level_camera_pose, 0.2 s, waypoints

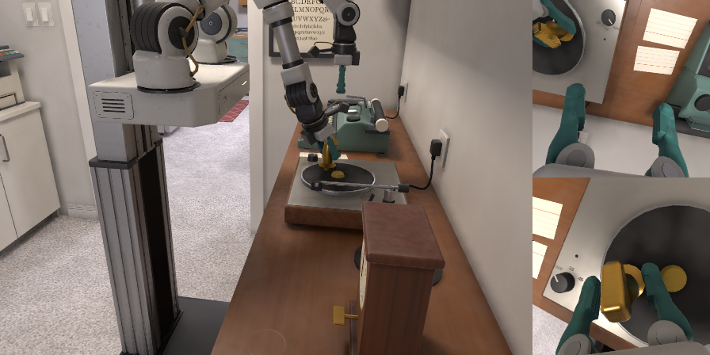R 172 383 1066, 44 87 24, 47 0 -88, 43. L 215 231 1193, 0 100 0, 17 0 99, 72. Camera 502, 0 40 92, 100 0 0
R543596517544587524547500412043 L554558548500600500517500599072

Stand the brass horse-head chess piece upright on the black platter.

R543596516544587524547500412062
